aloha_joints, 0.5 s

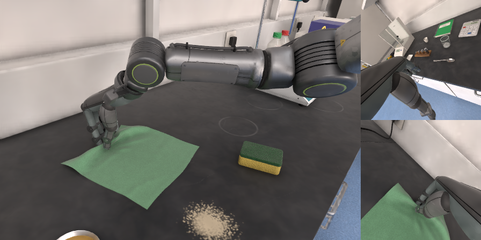R joints 5 47 84 27 -58 34, 569 -665 18, 0 0 -100, 85 -52 0, 0, tips 18 47 149, 25 63 150, 4 59 150, -15 58 145, -33 60 130. L joints 33 13 97 10 -92 10, 728 265 172, 0 0 -100, -100 0 0, 114, tips 18 13 147, 25 -124 148, 5 -124 149, -15 -125 145, -33 -123 122. Torso joints 846. Camera 438 -117 391, -8 -87 -49, -100 6 6
[0.576, 0.230, 1.694, 0.167, -1.603, 0.182, 1.00, 0.018, 0.013, 0.147, 0.025, -0.124, 0.148, 0.005, -0.124, 0.149, -0.015, -0.125, 0.145, -0.033, -0.123, 0.122, 0.082, 0.824, 1.462, 0.479, -1.012, 0.592, 0.00, 0.018, 0.047, 0.149, 0.025, 0.063, 0.150, 0.004, 0.059, 0.150, -0.015, 0.058, 0.145, -0.033, 0.060, 0.130, 0.846]

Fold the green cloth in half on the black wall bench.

[0.578, 0.228, 1.693, 0.165, -1.604, 0.182, 1.00, 0.018, 0.013, 0.147, 0.025, -0.124, 0.148, 0.005, -0.124, 0.149, -0.015, -0.125, 0.145, -0.033, -0.123, 0.122, 0.082, 0.818, 1.451, 0.477, -1.005, 0.588, 0.00, 0.023, 0.087, 0.130, 0.023, 0.041, 0.140, 0.005, 0.047, 0.144, -0.015, 0.058, 0.145, -0.033, 0.060, 0.130, 0.845]
